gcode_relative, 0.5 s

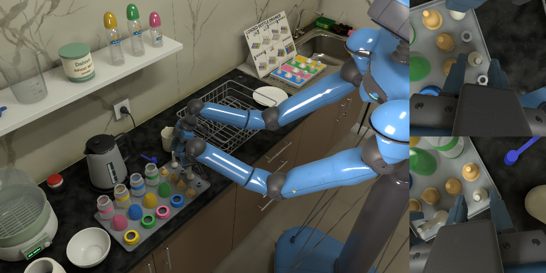R 762 -94 105, 39 28 -88, 58 -81 0, 36. L 680 -20 104, 21 -44 -88, -90 -44 0, 36. Base. Camera 455 963 1152, 12 -74 -66, -99 -15 -1

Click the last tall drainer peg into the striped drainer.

T1 G91 G1 X6.8 Y4.9 Z-17.0
T2 G91 G1 X4.4 Y-8.4 Z-15.9
